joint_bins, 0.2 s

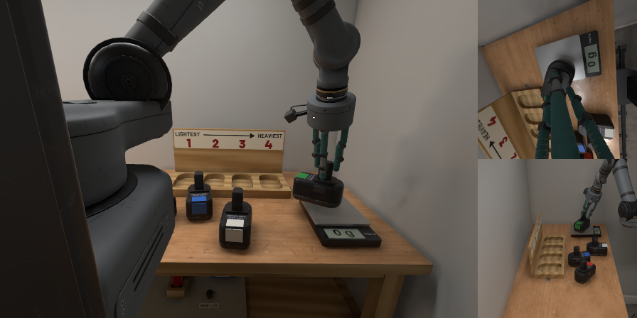R joints 9 62 32 105 19 33 -40, 424 -426 169, 30 -19 -93, -86 -48 -18, 41. Torso joints 873. Base. Camera -136 -176 363, 95 -2 -30, -2 -100 2

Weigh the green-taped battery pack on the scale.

147 113 140 104 121 151 98 65 128 128 128 128
